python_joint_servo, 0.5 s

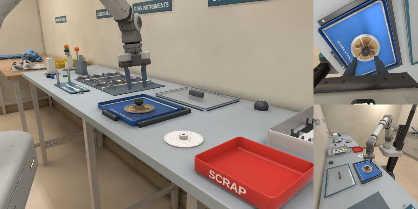R joints -51 46 77 -7 59 142, 482 480 100, 6 -8 -99, 100 4 6, 48. Torso joints 485. Camera 294 -400 294, 28 92 -29, 96 -29 -1
arm.servo_j([-0.884, 0.795, 1.342, -0.114, 1.034, 2.478])
arm.gripper.move(0.048)
torso.move(0.485)

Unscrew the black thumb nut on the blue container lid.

arm.servo_j([-0.851, 0.813, 1.350, 0.016, 0.984, 2.669])
